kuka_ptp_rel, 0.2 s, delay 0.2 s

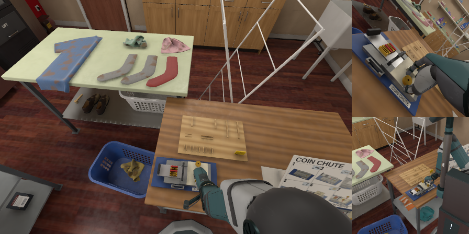R joints -88 34 141 -32 0, 60 404 69, 0 0 -100, 4 100 0, 17, tips 8 24 124, 21 66 126, 7 45 71. Torso joints 684. Base. Head 85 55. Camera -54 245 826, 5 57 -82, 100 -9 0

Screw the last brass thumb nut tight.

GRIP(0.0)
SET_thumb({thumb_x 8.0, thumb_y 8.4, thumb_z -0.8})
SET_index({index_x -6.1, index_y -8.5, index_z -2.8})
